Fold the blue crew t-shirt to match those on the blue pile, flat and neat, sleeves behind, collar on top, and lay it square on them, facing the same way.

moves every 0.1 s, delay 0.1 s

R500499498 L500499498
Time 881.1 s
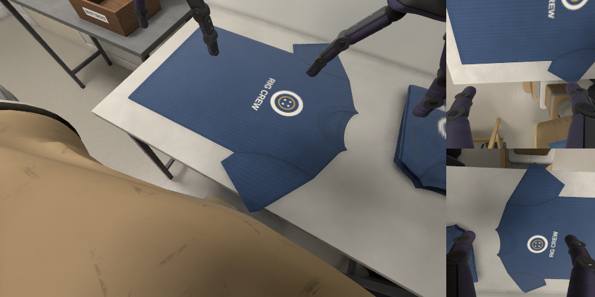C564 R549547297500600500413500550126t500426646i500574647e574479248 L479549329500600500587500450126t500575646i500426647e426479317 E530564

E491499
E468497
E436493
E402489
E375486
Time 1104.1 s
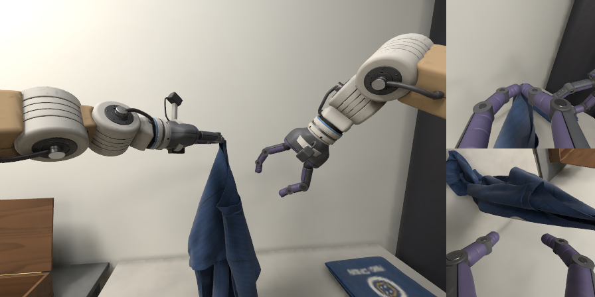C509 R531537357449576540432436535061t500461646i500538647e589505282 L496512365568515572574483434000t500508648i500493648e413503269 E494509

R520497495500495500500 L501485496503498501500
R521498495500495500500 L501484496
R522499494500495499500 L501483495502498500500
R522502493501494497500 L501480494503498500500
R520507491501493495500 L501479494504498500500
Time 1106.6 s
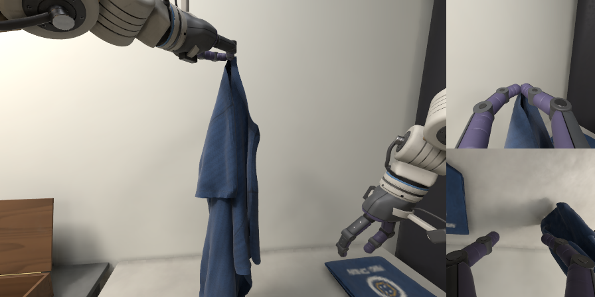C509 R571568337477595523406485469061t500461646i500538647e611509271 L502466356554497584584502446000t500508648i500493648e430491256 E494509

L498499498
hold
hold
hold
hold
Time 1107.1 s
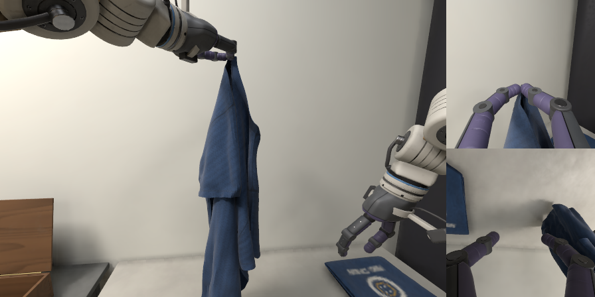C509 R571568337477595523406485470061t500461646i500538647e611509271 L502466356554497584584502446000t500508648i500493648e431491256 E494509

hold
E500504
E503523
E507550
E510572
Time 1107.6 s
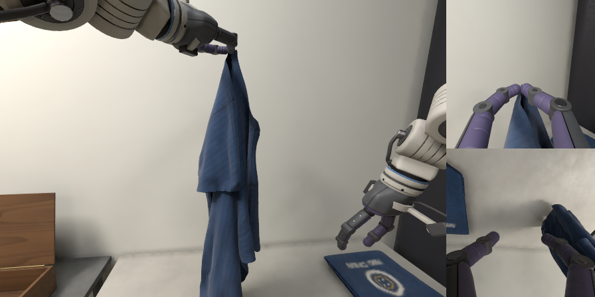C512 R572567336477595523406485470061t500461646i500538647e611508271 L502464356555497584584502445000t500508648i500493648e431489256 E495511

E510574
E508554
hold
hold
hold
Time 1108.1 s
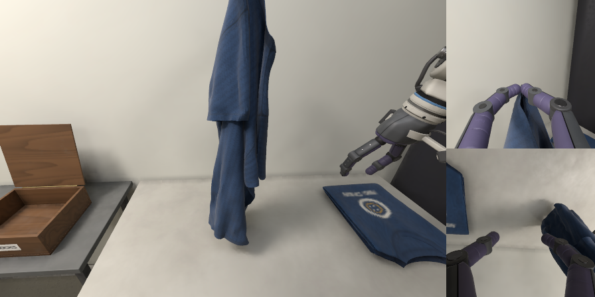C529 R576560334478595524405485474061t500461646i500538647e613500267 L508457356558497581581502442000t500508648i500493648e432482260 E497528

hold
hold
hold
hold
hold
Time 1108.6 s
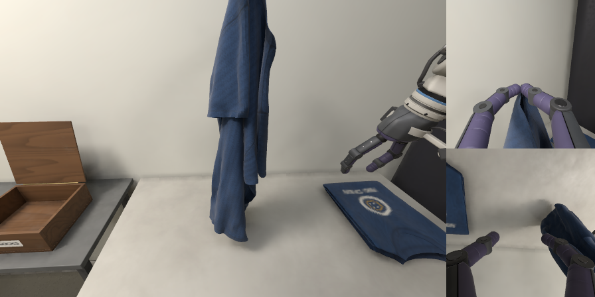C529 R576559334478595524405485474061t500461646i500538647e613500267 L508457356558497581581502442000t500508648i500493648e432482260 E497529

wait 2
R497502498500498499500t500505500i500495500 L497503497
R496505497500497498500 L496507497499501500500
R495507497500496498500t500505500i500495500 L495510496
R495507497499495498500t500501500i500498500e496499503 L495511496498500500500
R496508496499494498500t500509498i500487497 L495511496
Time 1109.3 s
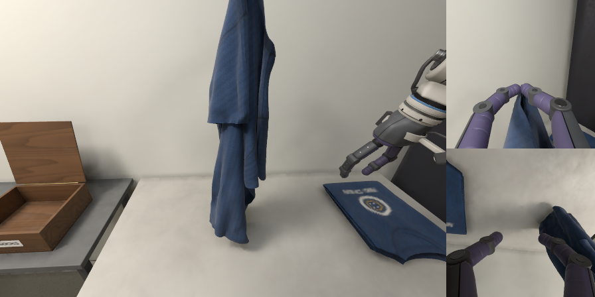C529 R575562334479595523405486471052t500466646i500534647e613501267 L507460356559498581581502441000t500508648i500493648e429482260 E497529

R496508496499494498500t500503500i500497500 L495512496498500500500
R495508497499495498500t500509498i500487497 L494513496
R494509496499494498500t500498501i500504501 L494514496498500500500e494500499
R494509496500494498500 L494514496498500500500
R494510496500493498500 L494514495498500500500
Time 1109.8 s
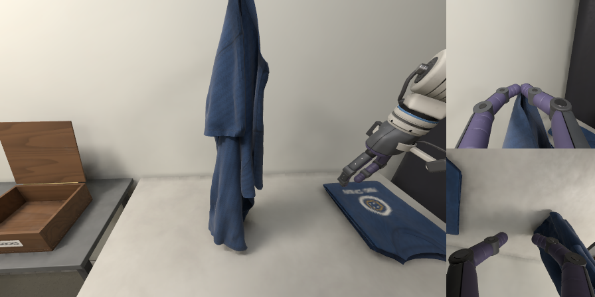C529 R573567332481596519409489460037t500472645i500526645e612501269 L505468355558501581581499442000t500508648i500493648e425481259 E497529

R494511496499493498500 L493515495498500500500e486505507
R493511496499492497500 L490516495498500500500
R490512497500491497500 L484517493497500500500
R488513497500490498500 L479517490497499500500
R487513496500489498500 L476517489497499500500
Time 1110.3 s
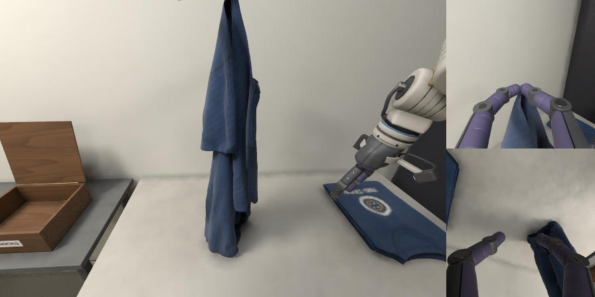C529 R570575331482597515416493447044t500469646i500530646e610502272 L499478352558504581581497442000t500508648i500493648e417483259 E497529

R488514496500489498500 L476517489497500500500e475507499
R487515496501488498500 L475518490497500500500e473510501
R487514496500488497500e494509512 L476519490496499500500e475510500
R487514496500488497500 L475519489496499500500e476509497
R487515496500488498500 L475518489496499501500
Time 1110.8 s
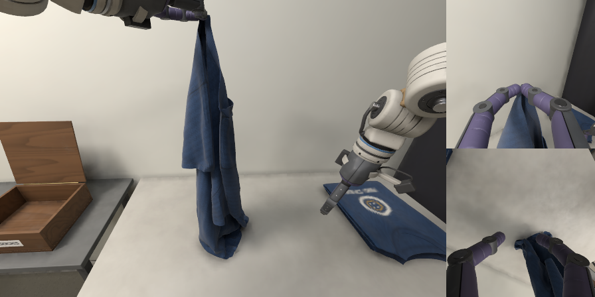C529 R563583329484598511429496430044t500469646i500530646e608505277 L487488347557508582582493443000t500508648i500493648e403486257 E497529

R487515496500488498500 L475518489497499501500
R488514496500489498500 L476519489497500500500
R488515497500488498500 L475519490496500500500e475517499
R488514498501488498500 L476517490496499500500e477517498
R488512498501489498500 L476516489496499500500e478515494
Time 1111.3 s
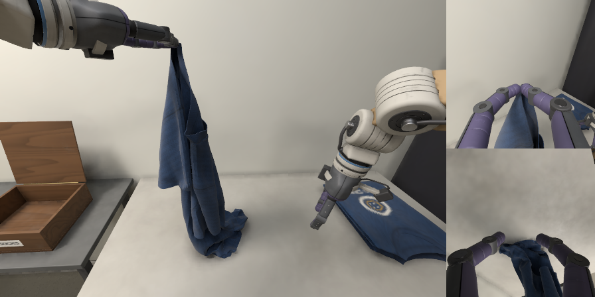C529 R558591328486599508444498417044t500469646i500530646e603508282 L475498343556513582583490445000t500508648i500493648e390492254 E497529

R490511497500490499500 L477514489496500500500e480512491
R490510498500490499500 L477513489495500500500
R490510499500490499500 L477513489495500500500
R491510499500491499500 L478513490496500500500
R491510499500491499500 L479512490496501500500e482520496
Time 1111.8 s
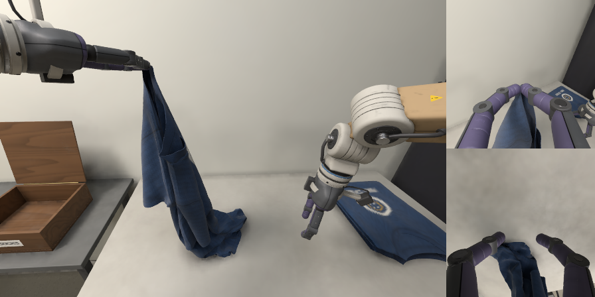C529 R552598328487599505463500407044t500469646i500530646e598510287 L461507338556519581583485446000t500508648i500493648e379499248 E497529

R491510498499491499500 L479512490496500500500e483520496
R491509498499491499500 L480512491496500500500
R492509498500491500500 L481511491496500500500
R492508499501492500500 L482510491496500500500
R493507499500492499500 L483510491497500501500
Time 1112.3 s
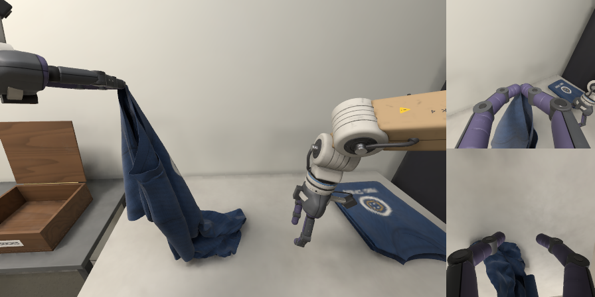C529 R547604328488599502478499402044t500469646i500530646e593512290 L450515333556525579583481447000t500508648i500493648e370508244 E497529

R493507498500493499500 L484509491497500500500
R493508498500493499500 L485509492497500500500
R494507499500493500500 L486508493497500500500
R495506499500494500500 L487507493
R496505498500495500500 L489506494498500500500
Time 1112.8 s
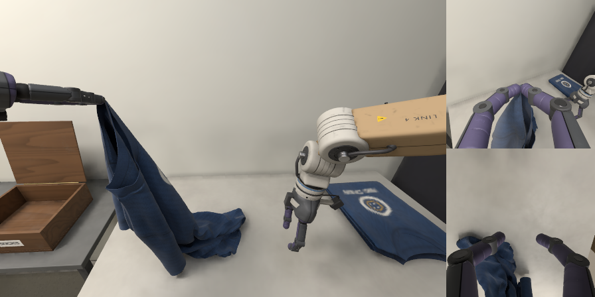C529 R543608328489599500491499400044t500469646i500530646e589514293 L442520330556529578583478448000t500508648i500493648e365516239 E497529

R498503498 L494503495
R500500499500499500500
hold
hold
L501498499
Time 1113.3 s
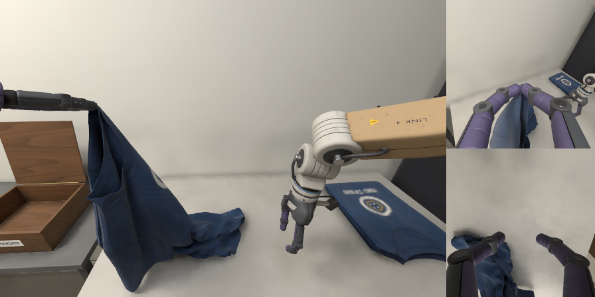C529 R542609328490599499495499400044t500469646i500530646e587515294 L439522329556530577583478449000t500508648i500493648e363519237 E497529

hold
R502498499
R503498500
hold
hold
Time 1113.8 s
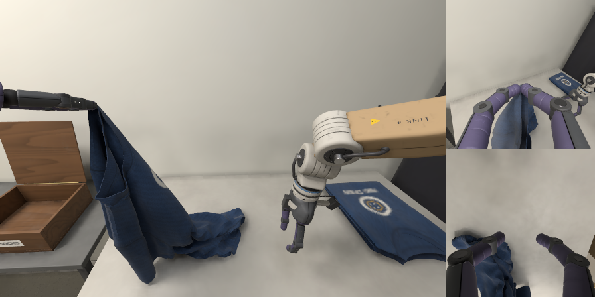C529 R542609328490599499495499400044t500469646i500530646e587515294 L439522329556530577583478449000t500508648i500493648e363519237 E497529

hold
hold
hold
hold
hold
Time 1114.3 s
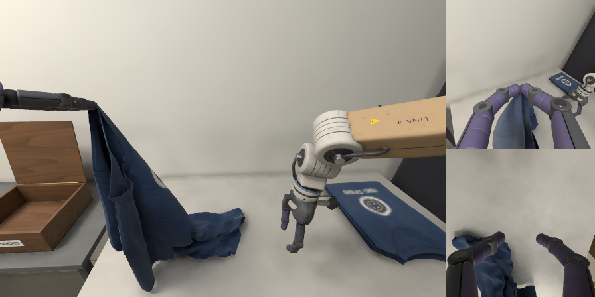C529 R542609328490599499495499400044t500469646i500530646e587515294 L439522329556530577583478449000t500508648i500493648e363519237 E497529

hold
E500507
E503529
E507557
E510580
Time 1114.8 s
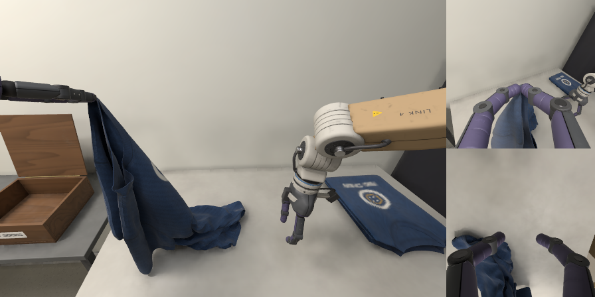C531 R543608328490599499495499400044t500469646i500530646e587514294 L439521329556530577583478448000t500508648i500493648e363518238 E497530

E511582
E508562
hold
hold
hold
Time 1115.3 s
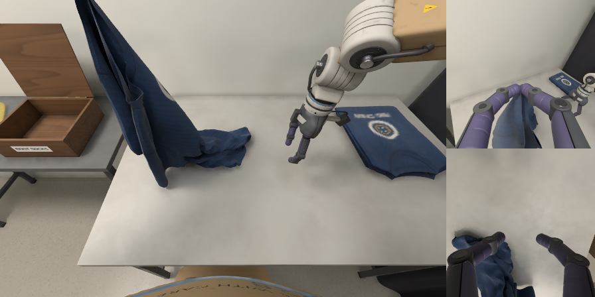C551 R547600330490599500491499400044t500469646i500530646e590506294 L444513335559530575580478445000t500508648i500493648e364510248 E500551

hold
hold
hold
hold
hold
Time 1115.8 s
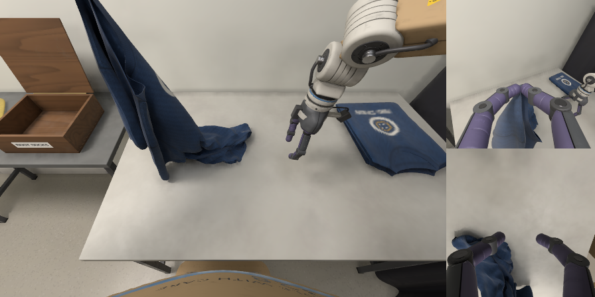C552 R547600330490599500491499400044t500469646i500530646e590506294 L444513336560530575580478445000t500508648i500493648e364510248 E500552

hold
hold
hold
hold
hold
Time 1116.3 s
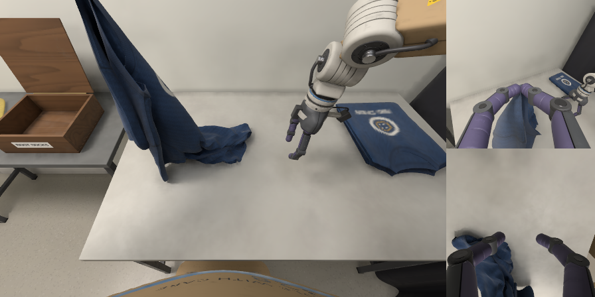C552 R547600330490599500491499400044t500469646i500530646e590506294 L444513336560530575580478445000t500508648i500493648e364510248 E500552

hold
hold
hold
hold
hold
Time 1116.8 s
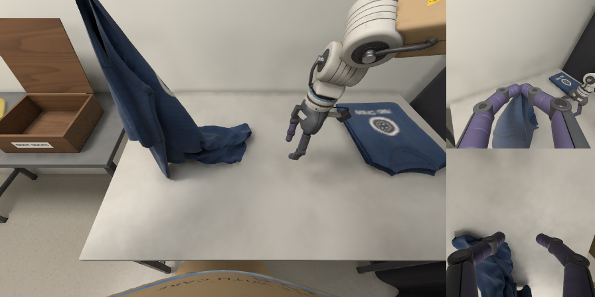C552 R547600330490599500491499400044t500469646i500530646e590506294 L444513336560530575580478445000t500508648i500493648e364510248 E500552

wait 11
R494504503500499502500
R487510508501499504500
R482514510501499506500 L501499499
R479515512501498507500
R478515513501498507500
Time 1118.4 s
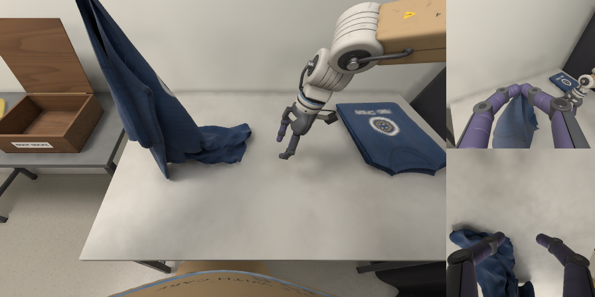C552 R542604333485599500492499400044t500469646i500530646e588510296 L444513336560530575580478445000t500508648i500493648e364510248 E500552

R477517513501498507500
R475519515501497508500
R473519516502497509500
R471521517502498510500
R472521516502498509500
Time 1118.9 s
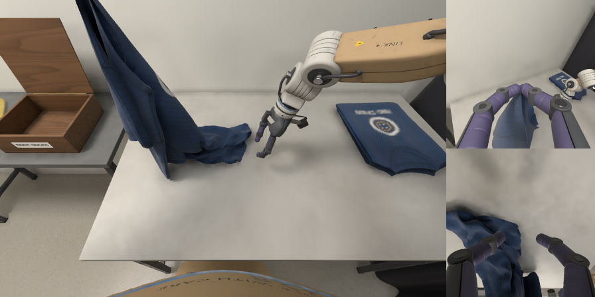C552 R527615342470595500497499400044t500469646i500530646e581521301 L444513336560530575580478445000t500508648i500493648e364510248 E500552

R477522513501498506500
R482521510501499503500
R485521508
R487521507
R489518505
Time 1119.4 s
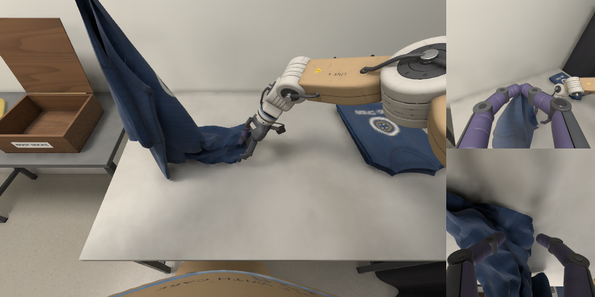C552 R516627349463593499500499400044t500469646i500530646e569535303 L444513336560530575580478445000t500508648i500493648e364510248 E500552

R492515504
R496512501
R499508500
R501506499
R501505498
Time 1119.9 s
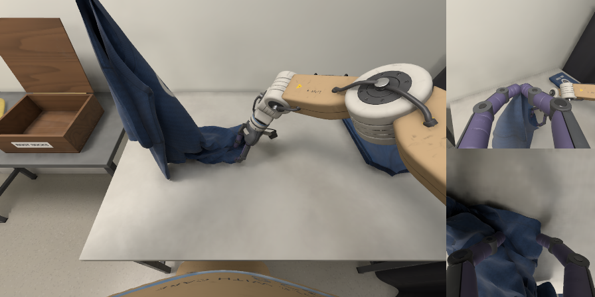C552 R512635351463593500500500400044t500469646i500530646e561543302 L444513336560530575580478445000t500508648i500493648e364510248 E500552

R500504498
R500504498
hold
Rt500499500
hold
hold
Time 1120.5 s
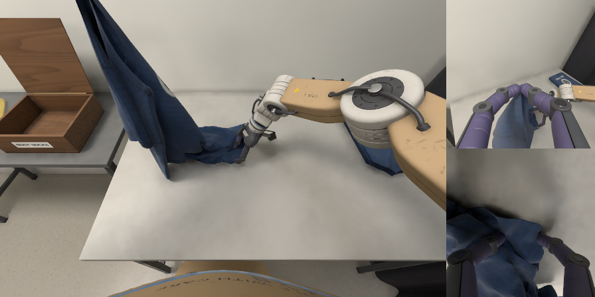C552 R512637351463593501499500400044t500470646i500531646e560545302 L444513336560530575580478445000t500508648i500493648e364510248 E500552

Rt500498501i500500501
Rt500503501i500495501
Rt500504500i500490500
Rt500505500i500495500
Rt500505500i500494500
hold
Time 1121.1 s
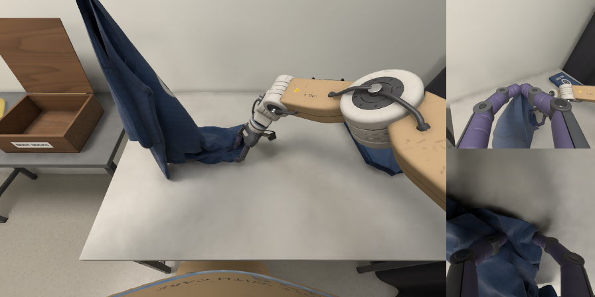C552 R512636351463593501499501400034t500473646i500524647e560545302 L444513336560530575580478445000t500508648i500493648e364510248 E500552

Rt500502500i500499500
Rt500512496i500483494
Rt500522492i500469486
Rt500523490i500467483
Rt500516494i500478489
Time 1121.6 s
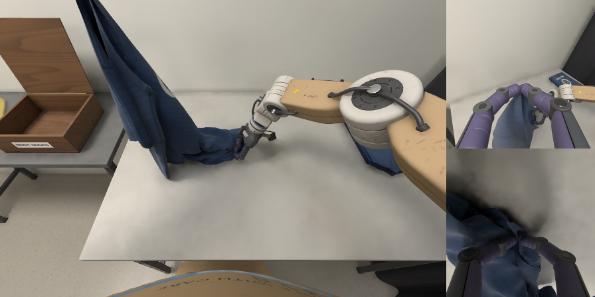C552 R512637351463593500500500400004t500487642i500507641e560545302 L444513336560530575580478445000t500508648i500493648e364510248 E500552

Rt500520491i500473484
Rt500521489i500472482
Rt500523488i500470480
Ri500469479
Rt500523487
Rt500523487
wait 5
R503494497
R504488497
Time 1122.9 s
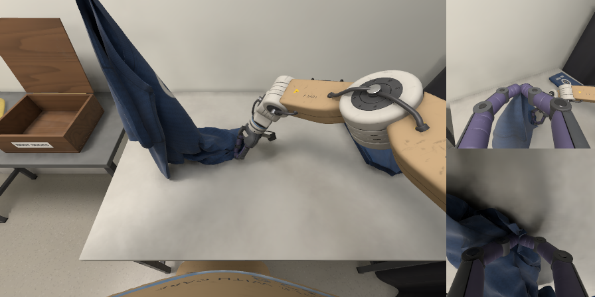C552 R512637351463593500500500400000t500490643i500505642e560545302 L444513336560530575580478445000t500508648i500493648e364510248 E500552

R505483497
R506481497
R506479497
R508478497
R510474496
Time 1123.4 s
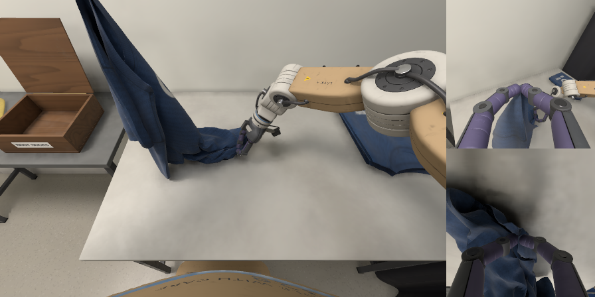C552 R514630350463593501499500400000t500490643i500505642e565538303 L444513336560530575580478445000t500508648i500493648e364510248 E500552

R514470494
R517468493
R518468493
R518469493
R517470493i500468478
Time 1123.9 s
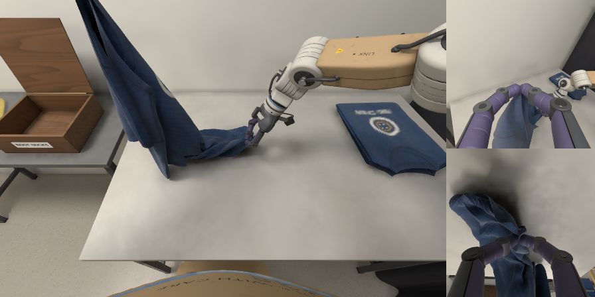C552 R521614348463593501499501400000t500490643i500505642e576526302 L444513336560530575580478445000t500508648i500493648e364510248 E500552

R516472493
R515474493
R513477494t500524486
R511480495
R506488496
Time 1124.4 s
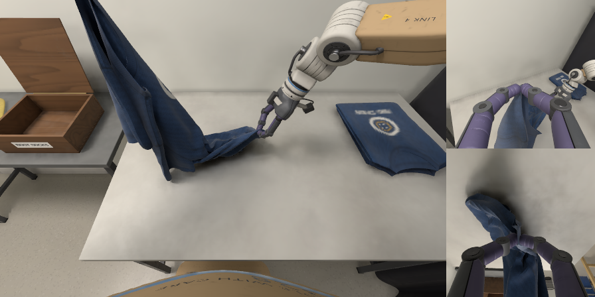C552 R529601346463593501499501400000t500490643i500505642e585517299 L444513336560530575580478445000t500508648i500493648e364510248 E500552

R504495498
hold
Ri500467477
hold
hold
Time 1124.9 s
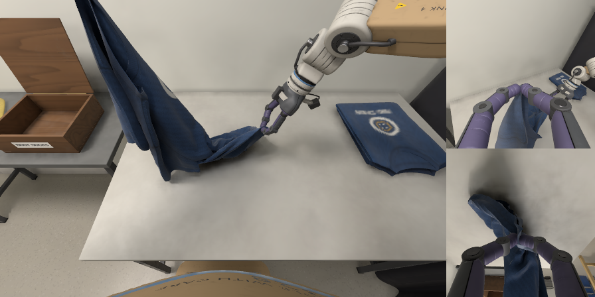C552 R530598345463593500499500400000t500490643i500505642e586515298 L444513336560530575580478445000t500508648i500493648e364510248 E500552

hold
hold
hold
hold
hold
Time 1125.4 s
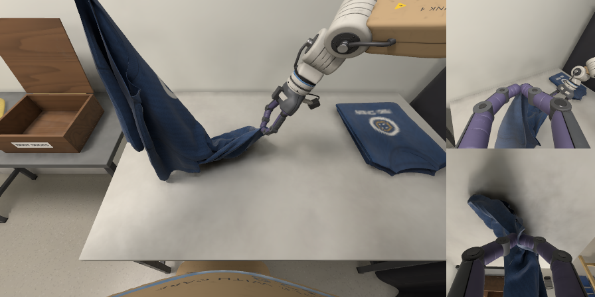C552 R530598345463593500500500400000t500490643i500505643e586515298 L444513336560530575580478445000t500508648i500493648e364510248 E500552

hold
hold
hold
hold
R506490498501501501500 L500498500
R511482498502502501500 L498497501
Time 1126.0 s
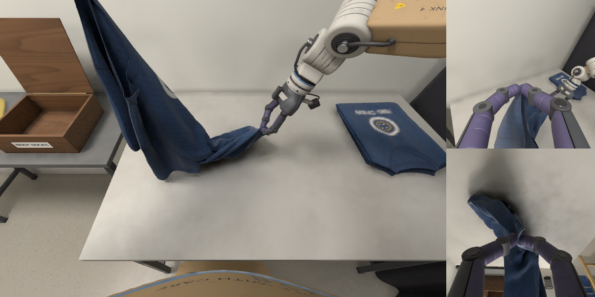C552 R530598345463593500500500400000t500490643i500505643e586515298 L444513336560530575580478445000t500508648i500493648e364510248 E500552

R515477498503502500500 L498497502499501500500
R516475498503502500500 L497497502
R516474498503503501500 L497497503
R517472498503503501500 L496496503
R518470498503503500500 L497497503500500500500
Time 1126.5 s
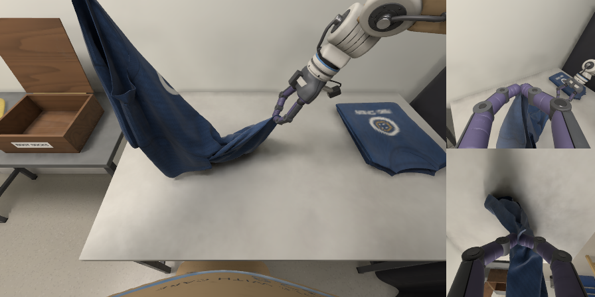C552 R537587345462592507495505400000t500490643i500505643e595508293 L442512338560531574580477444000t500508648i500493648e364510248 E500552

R519469498503503500500 L496497504499501500500
R520466498504503500500 L495497504
R521466498504503500500 L496496504
R522465498504503501500 L496496504500500499500
R522464498504503501500 L495496505499500499500
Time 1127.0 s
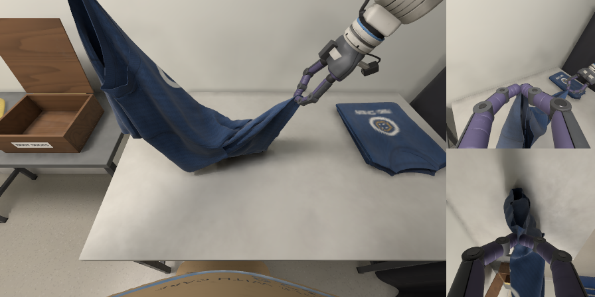C552 R547570345463591515489512401000t500490643i500505643e603501285 L439511340561531573579476444000t500508648i500493648e364510249 E500552

R522464498504504500500t500525486 L495496505499501500500
R522464498504504500500 L495496504
R522464498505503501500 L494497503499500500500
R522465499506503501500e506487482 L494497503499500499500
R521467499506503501500t500525485 L496496503499501499500
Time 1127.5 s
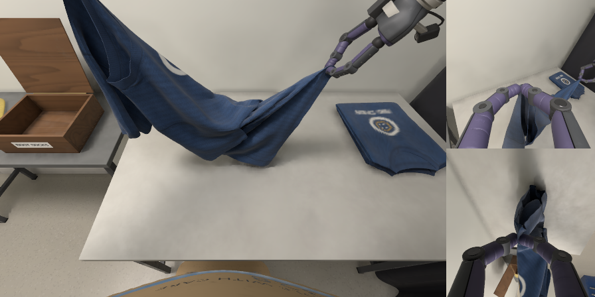C552 R559549345462589527482521404000t500490644i500505643e609494276 L436510344562532571578475443000t500508648i500493648e364510250 E500552

R520467500505503501500 L496496502499501500500
R520468500505503501500i500466476 L495497502499500500500
R519469500506503501500 L495497502499500500500
R519469499506503501500 L495496502498501500500
R518470499505503501500 L496496502
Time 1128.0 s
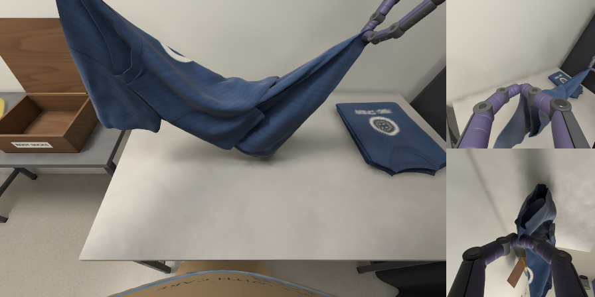C552 R570533346462584538476531408000t500490644i500505643e612489267 L433509346563534570577473443000t500508648i500493648e364509251 E500552

R518470500505503501500 L496497502499500500500
R517472500505503501500 L496497502499500499500
R516473500505502501500 L496497501
R515474499505502501500 L496497501499501500500
R514477499504503500500 L496497501
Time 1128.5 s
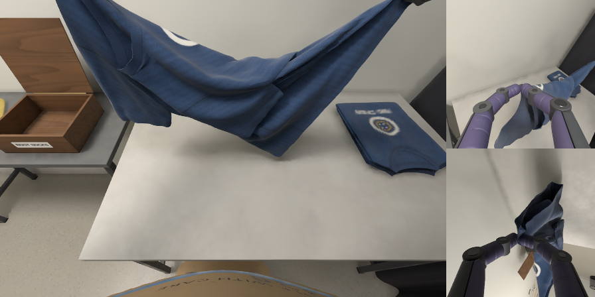C552 R578518347462580547471538412000t500490644i500505643e611485262 L431508347564535568577471443000t500508648i500493648e365508252 E500552

R513478499504502500500 L497497501499500500500
R512480499504502500500 L497498501499500500500
R511482499503502501500 L498498501499500500500
R507489499
R503495499
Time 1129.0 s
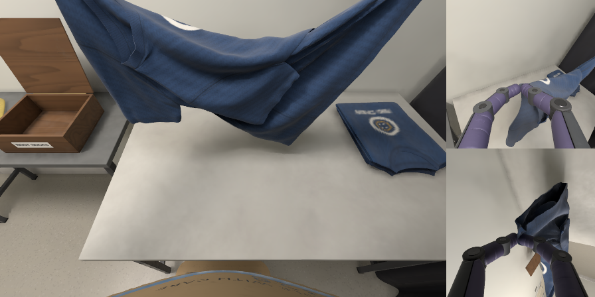C552 R585508347463576553468543416000t500490644i500505643e609481260 L429508349565536567576470443000t500508648i500493648e366507253 E500552

hold
hold
R500499498 L500498498
hold
hold
